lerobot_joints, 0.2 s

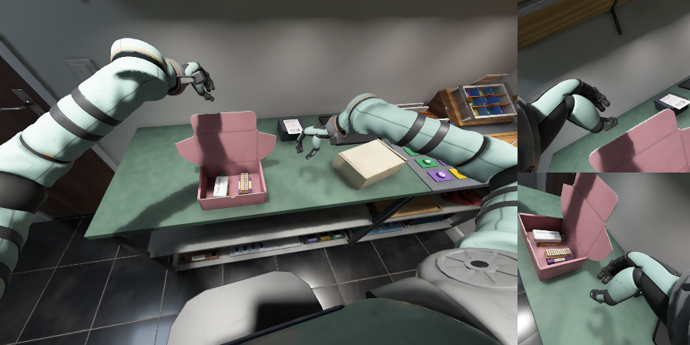R joints 39 80 -32 118 99 -66 45, 453 -261 210, -8 19 -98, 93 38 0, 22, tips 13 22 104, 18 56 105, 4 56 105. L joints 76 38 -44 98 63 -77 90, 586 -6 368, 29 -46 -84, -92 10 -38, 22, tips 13 -22 104, 17 -57 105, 3 -57 105. Torso joints 317. Base. Head -14 47. Camera 100 -20 592, 62 -16 -77, -24 -97 1
{"right_j1.pos": 38.8, "right_j2.pos": 79.8, "right_j3.pos": -31.7, "right_j4.pos": 117.6, "right_j5.pos": 99.0, "right_j6.pos": -65.6, "right_j7.pos": 45.0, "right_grip.pos": 27, "right_thumb_x.pos": 12.9, "right_thumb_y.pos": 22.2, "right_thumb_z.pos": 104.2, "right_index_x.pos": 17.5, "right_index_y.pos": 56.5, "right_index_z.pos": 105.2, "right_middle_x.pos": 3.8, "right_middle_y.pos": 56.4, "right_middle_z.pos": 105.0, "left_j1.pos": 76.0, "left_j2.pos": 37.7, "left_j3.pos": -44.1, "left_j4.pos": 98.0, "left_j5.pos": 63.2, "left_j6.pos": -76.8, "left_j7.pos": 90.1, "left_grip.pos": 27, "left_thumb_x.pos": 12.8, "left_thumb_y.pos": -22.2, "left_thumb_z.pos": 104.2, "left_index_x.pos": 17.4, "left_index_y.pos": -57.0, "left_index_z.pos": 105.0, "left_middle_x.pos": 3.4, "left_middle_y.pos": -56.6, "left_middle_z.pos": 105.1, "t1.pos": 317.0, "forward.pos": 0.0, "left.pos": 0.0, "turn_left.pos": 0.0, "pan.pos": -13.8, "tilt.pos": 47.1}

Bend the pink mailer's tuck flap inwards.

{"right_j1.pos": 35.7, "right_j2.pos": 79.1, "right_j3.pos": -30.0, "right_j4.pos": 115.7, "right_j5.pos": 97.3, "right_j6.pos": -60.0, "right_j7.pos": 46.8, "right_grip.pos": 27, "right_thumb_x.pos": 13.0, "right_thumb_y.pos": 21.9, "right_thumb_z.pos": 104.2, "right_index_x.pos": 17.5, "right_index_y.pos": 56.7, "right_index_z.pos": 105.3, "right_middle_x.pos": 3.8, "right_middle_y.pos": 56.3, "right_middle_z.pos": 105.0, "left_j1.pos": 71.5, "left_j2.pos": 37.7, "left_j3.pos": -44.8, "left_j4.pos": 98.8, "left_j5.pos": 58.7, "left_j6.pos": -73.1, "left_j7.pos": 88.8, "left_grip.pos": 27, "left_thumb_x.pos": 13.0, "left_thumb_y.pos": -22.1, "left_thumb_z.pos": 104.2, "left_index_x.pos": 17.4, "left_index_y.pos": -57.0, "left_index_z.pos": 105.0, "left_middle_x.pos": 3.3, "left_middle_y.pos": -57.2, "left_middle_z.pos": 105.1, "t1.pos": 317.0, "forward.pos": 0.0, "left.pos": -0.2, "turn_left.pos": 0.0, "pan.pos": -13.8, "tilt.pos": 47.1}
